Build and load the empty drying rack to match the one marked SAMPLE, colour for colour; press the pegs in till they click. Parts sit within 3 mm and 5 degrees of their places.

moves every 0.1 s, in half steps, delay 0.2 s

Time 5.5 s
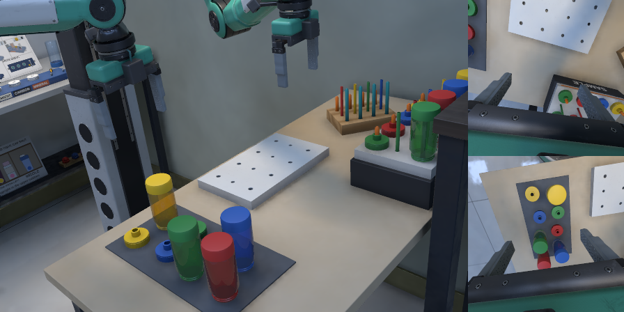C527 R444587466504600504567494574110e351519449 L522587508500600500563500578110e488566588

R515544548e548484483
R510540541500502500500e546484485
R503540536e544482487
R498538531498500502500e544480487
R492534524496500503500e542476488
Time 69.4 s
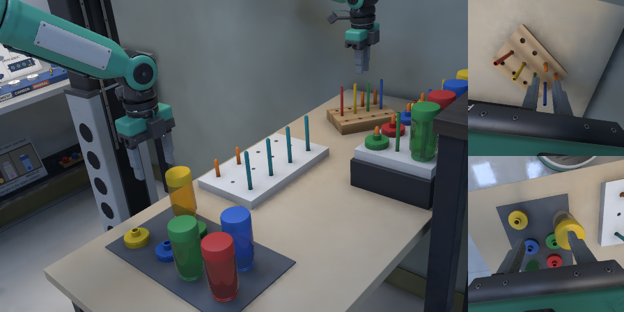C527 R442619481500600499569500572070e379509442 L579621602500600500569500572022e522549675

hold
hold
hold
L496498499
hold
hold
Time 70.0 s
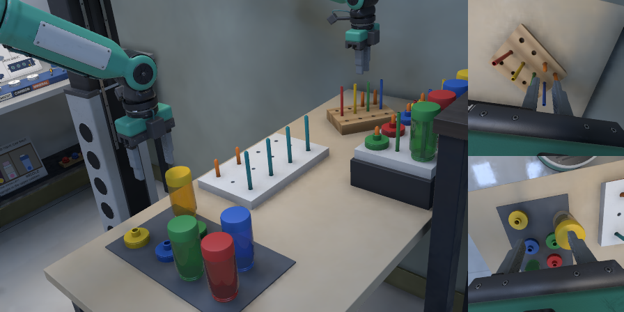C527 R442619481500600499569500572070e379509442 L579621602500600500569500572022e522549675

hold
L500520500
L500542498
L500550498
L498550500
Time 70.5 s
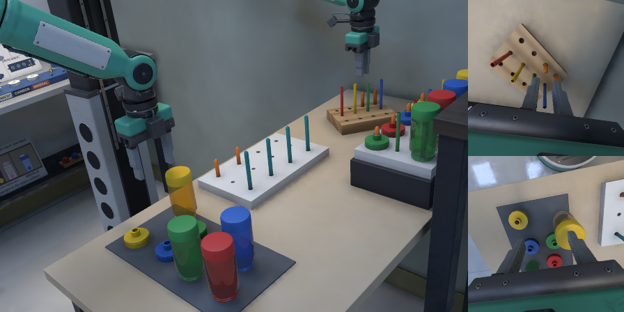C527 R442619481500600499569500572070e379509442 L579627601500600500569500572022e522551673

L498552500
L498550502
L498544500
L498536500
L498520500
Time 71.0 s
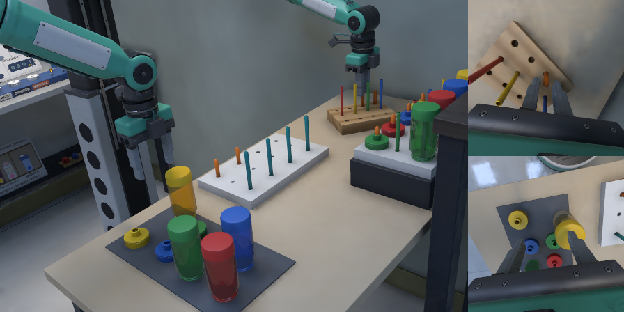C527 R442619481500600499569500572070e379508442 L579640601500600500569500572022e519555667

hold
L498498500
hold
L498498500500500500478
hold
hold
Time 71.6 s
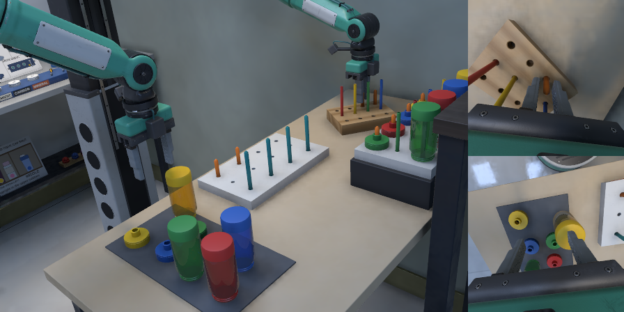C527 R442619481500600499569500572070e379508442 L579643601500600500569500572010e519556666

hold
L498494502
L498470502
L498440502e515478524
L498416502e518468531
L496400501
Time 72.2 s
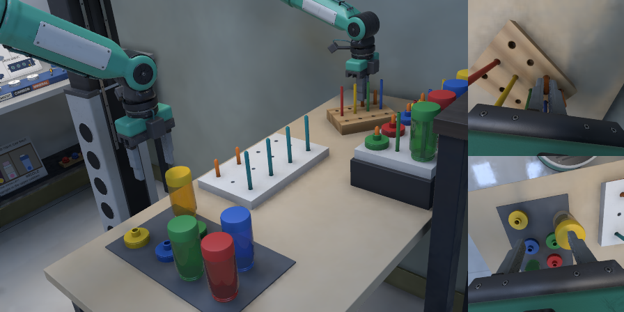C527 R442619481500600499569500572070e379509442 L579638601501600500569500572009e520554669

L487396494
L473404485
L449430469
L426460453
L412486444
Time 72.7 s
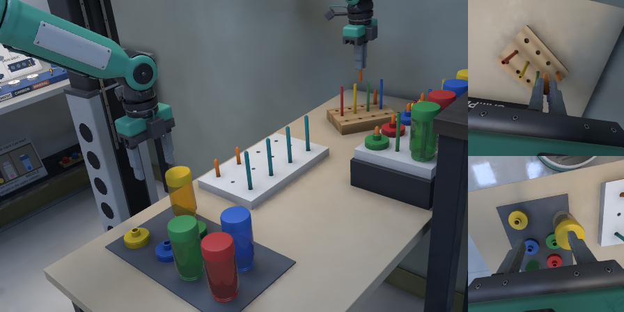C527 R442619482500600499569500572070e379509442 L575613599501600500569499572009e523547677

L409504442
L412514444
L412518444498500500500
L412518444
L412520444
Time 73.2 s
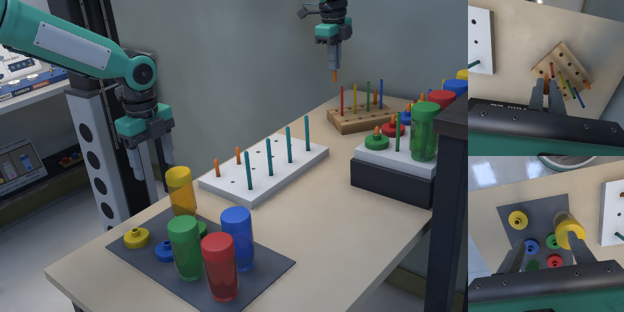C527 R442619481500600499569500572070e379509442 L551612583500600500569500572009e518555670

L412520444
L412518444
L412518444
L412520446
L412522446
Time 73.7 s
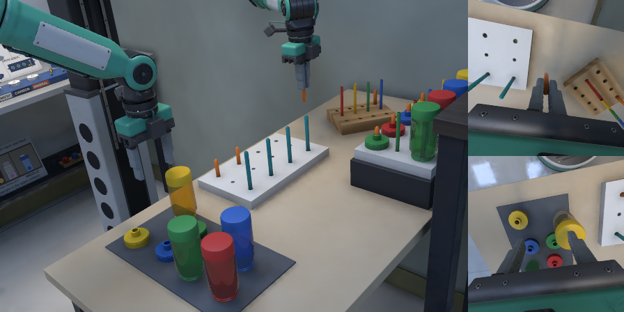C527 R442619481500600499569500572070e379509442 L527618567500600500569500572009e510566658

L414526445
L416536447
L423544452
L443550466
L466552480498500500500
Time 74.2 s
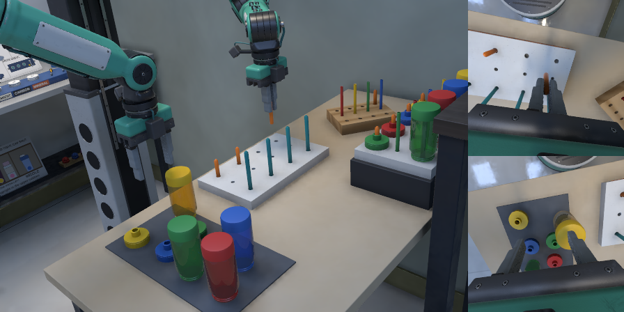C527 R442619481500600499569500572070e379509442 L503626552500600500569500572009e498574644

L484532493
L496508501
hold
hold
hold
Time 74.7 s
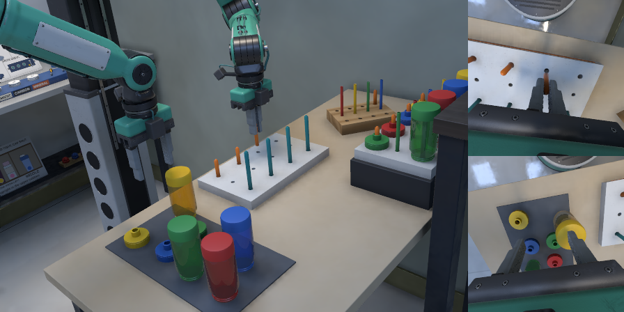C527 R442619481500600499569500572070e379509442 L496635548500600499569501572009e495576641

hold
hold
L503498504
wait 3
L498514502
L498526502
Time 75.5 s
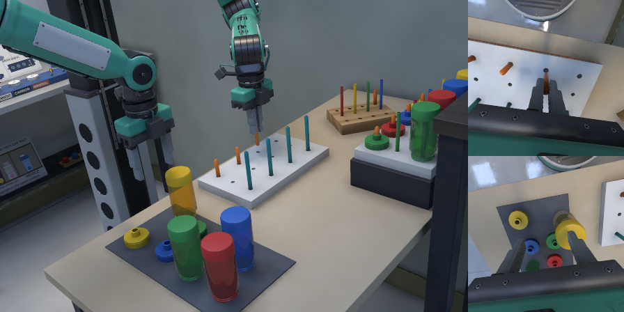C527 R442619481500600499569500572070e379509442 L497635548500600499569501572009e495576641

L498526502
L498520502
L498520502
L500522502
L498526502e503498495
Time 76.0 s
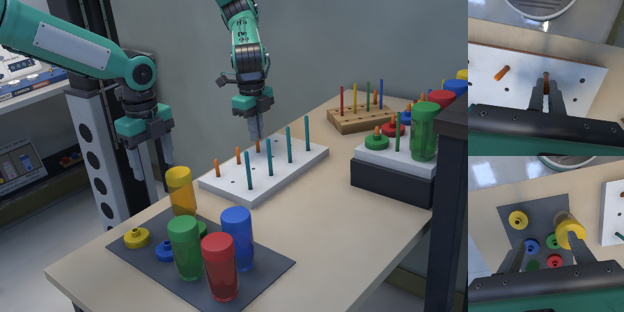C527 R442619481500600499569500572070e379509442 L496641548500600499569501572009e493577641

L498526502
L500522502
hold
L498506502
L498498502
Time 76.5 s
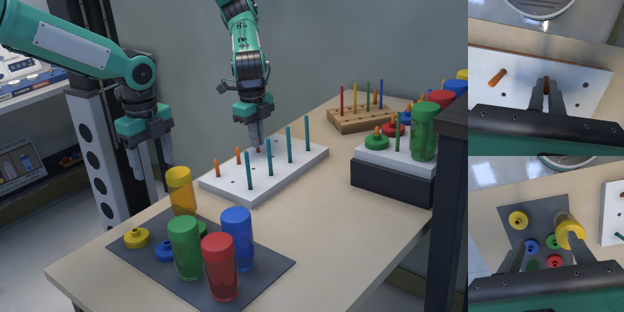C527 R442619481501600499569500572070e379508442 L496644548500600499569500572009e494576640

L498496502
hold
hold
hold
L498496502500500500513
